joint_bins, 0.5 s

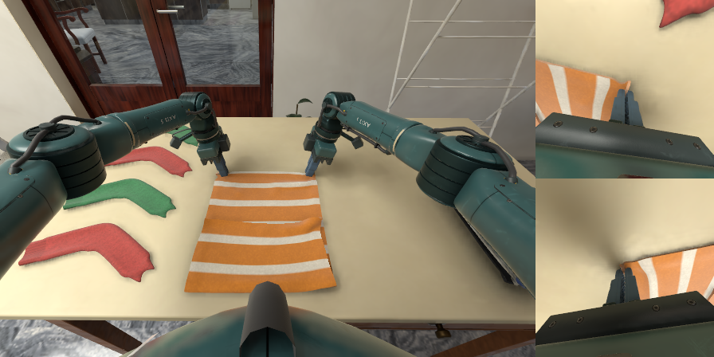R joints 77 11 -83 34 -89 79 -69, 623 -124 167, -4 21 -98, -100 0 4, 4. L joints 81 12 -97 37 -77 74 -68, 622 129 168, -2 -20 -98, 100 0 -2, 3. Torso joints 380. Base. Head 0 45. Camera 110 0 642, 71 0 -70, 0 -100 0

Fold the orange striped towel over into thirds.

129 143 126 161 125 125 146 5 133 141 127 154 125 123 143 6 128 128 128 128 128 128
